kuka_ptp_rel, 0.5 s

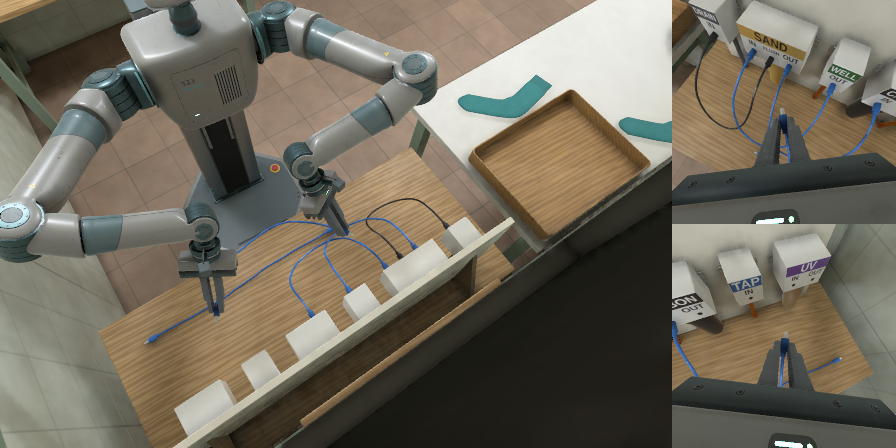R joints 111 40 -114 121 -113 84 -70, 633 -258 257, 46 -27 -85, -47 -88 2, 14. L joints 104 27 -103 121 -111 91 -49, 609 126 258, 47 19 -86, 57 -81 13, 14. Torso joints 725. Base. Camera 987 -157 1396, -32 22 -92, 51 86 3

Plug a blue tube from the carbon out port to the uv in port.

R: PTP_REL {A1 -1.09, A2 7.46, A3 -1.41, A4 -6.09, A5 -2.34, A6 -12.50, A7 -23.32}
R: GRIP(0.2)
L: PTP_REL {A1 -2.97, A2 -9.11, A3 0.82, A4 -11.60, A5 -3.81, A6 -8.88, A7 -12.72}
L: GRIP(0.0)
